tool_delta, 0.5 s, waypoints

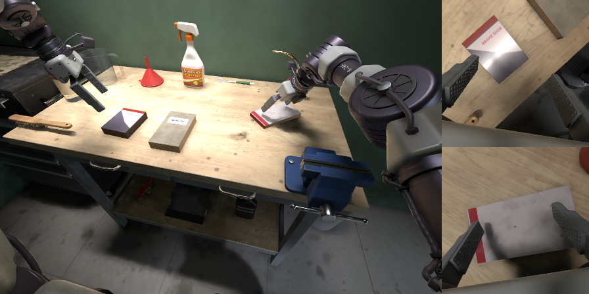R 215 402 631, -25 85 47, 89 1 46, 104. L -368 303 515, 32 94 11, 34 0 -94, 104. Camera 1357, 0 71 70, 100 0 0

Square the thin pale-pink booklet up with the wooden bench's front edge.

R498500503500500500500 L500500501
